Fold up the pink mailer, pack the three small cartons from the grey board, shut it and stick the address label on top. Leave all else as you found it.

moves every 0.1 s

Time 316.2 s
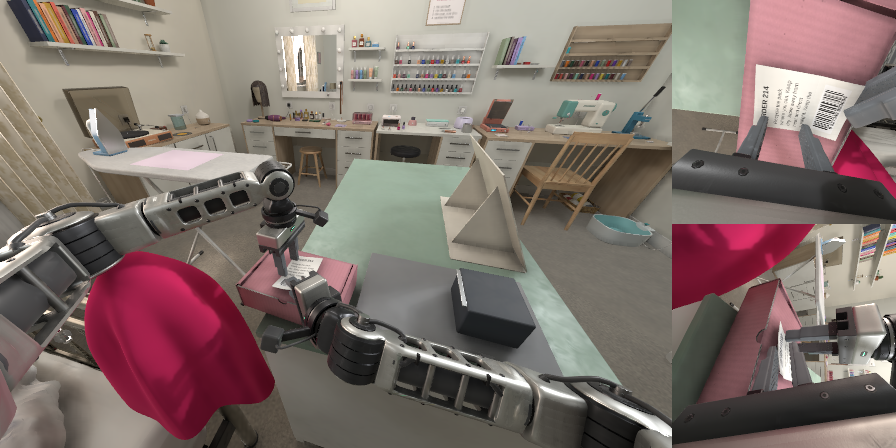C534 R478592331446536577479407529017e576582271 L473596349501600501466501406044e411550310 E516534

R502500498
R504500495
R505501494
R505500494
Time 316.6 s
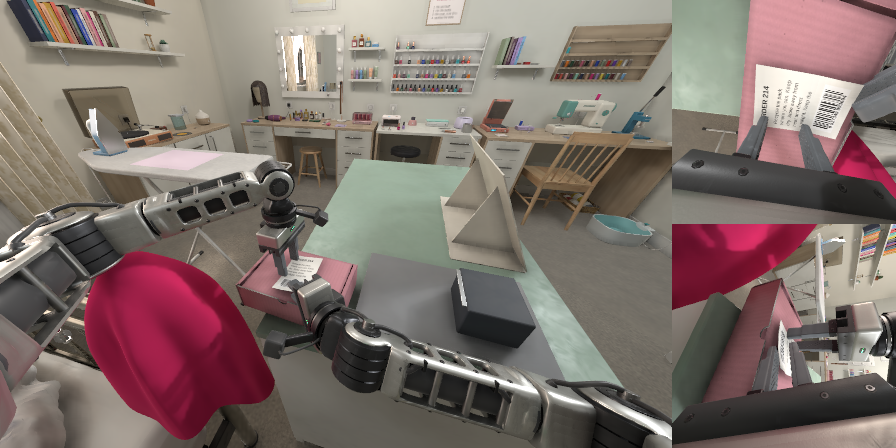C534 R479592328446536577479407529017e578583270 L473596349501600501466501406044e411550310 E516534

R506500492
R508501490
R508501488
R509500488
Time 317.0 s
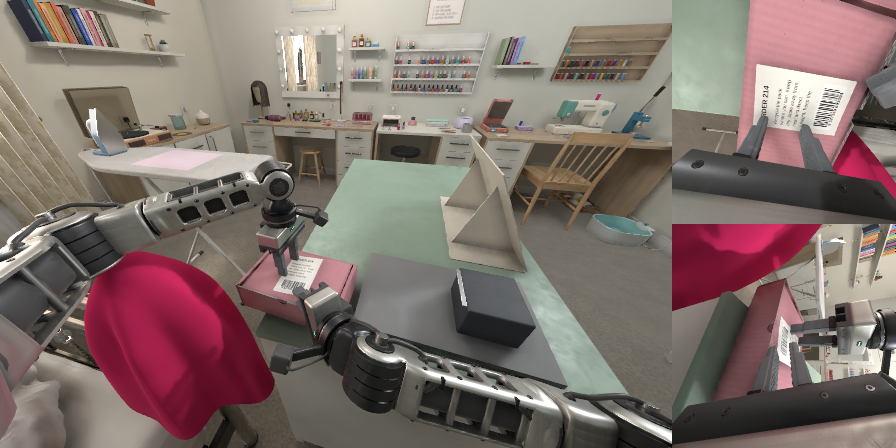C534 R483592323446536577479407529017e581584267 L473596349501600501466501406044e411550310 E516534

R509499488
R509498488
R509498488
R509499489
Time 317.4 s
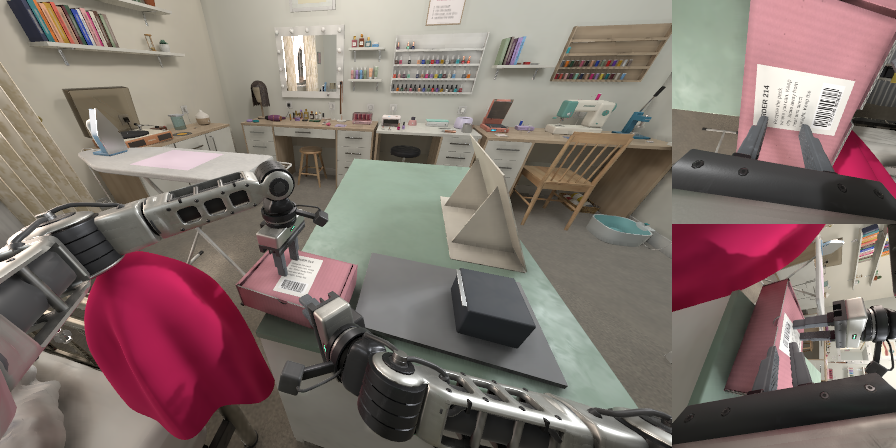C534 R487591318446535577479407529017e585584264 L473596349501600501466501406044e411550310 E516534

R505499493
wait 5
R500501501
hold
hold
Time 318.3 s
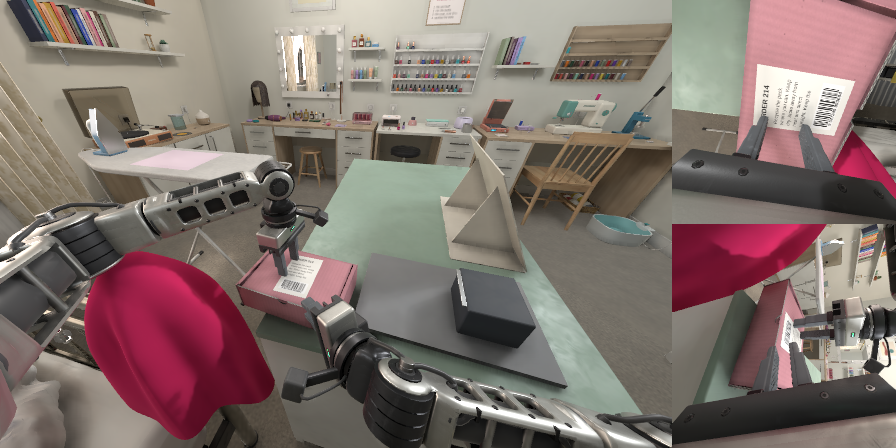C534 R487591317446535577479407529017e587585263 L473596349501600501466501406044e411550310 E516534

hold
R508491497500492500524 L500496500
R517482494499484500500 L502488498499500501470
R522476492500480500500 L513487488
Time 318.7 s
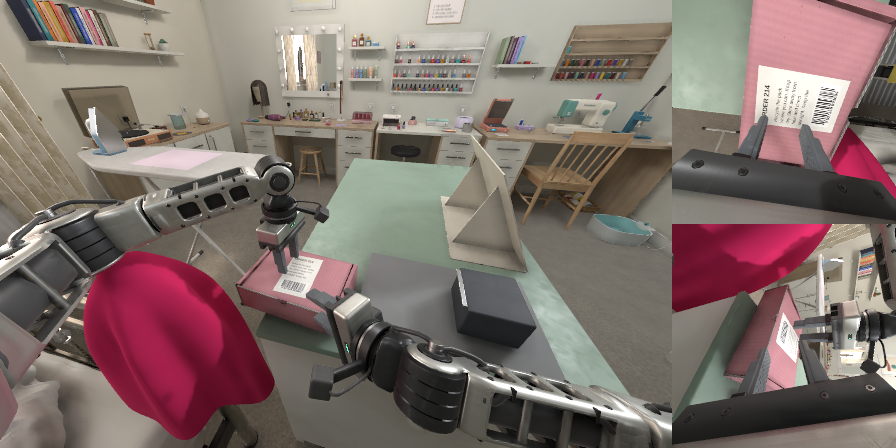C534 R492586315436536568475407526041e595578263 L474593348500600501466501406044e412549311 E516534

R521476490500480500500 L521494478
R521477490500480500500 L516503484
R521477491500481500500 L506509494
R518480493500484500500 L501510499
